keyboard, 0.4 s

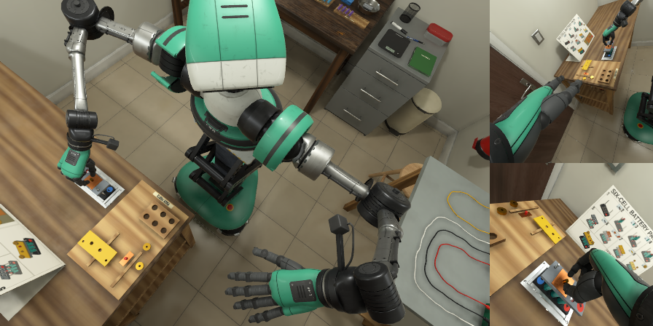R -396 841 280, -3 100 -1, -40 -2 -92, 6, tips 15 33 124, 16 61 125, 7 45 67, -10 42 59, -22 40 54. L 154 575 -1, 4 98 19, 97 -8 23, 49, tips 69 -87 87, 34 -146 93, 6 -157 98, -23 -147 95, -49 -123 82. Base. Camera 1798, 13 91 39, 99 -14 0

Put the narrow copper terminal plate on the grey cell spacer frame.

R> d31 r30 s56 middle -1 -1 3 ring 0 -1 5 little 1 -1 4
